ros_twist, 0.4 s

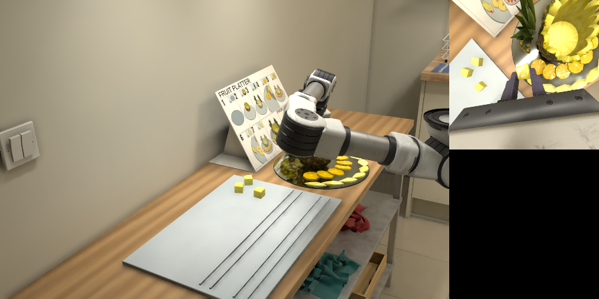R 675 -179 135, 31 -16 -94, -48 -88 -1, 25. Base. Camera 128 1129 718, 50 -78 -39, -85 -52 -4

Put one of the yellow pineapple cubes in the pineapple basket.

twist: {linear: {x: -0.070, y: -0.184, z: 0.057}, angular: {x: 0.00, y: 0.00, z: 1.25}}
gripper: {position: 0.023}
cmd_vel: {linear: {x: 0.000, y: 0.000}, angular: {z: 0.000}}
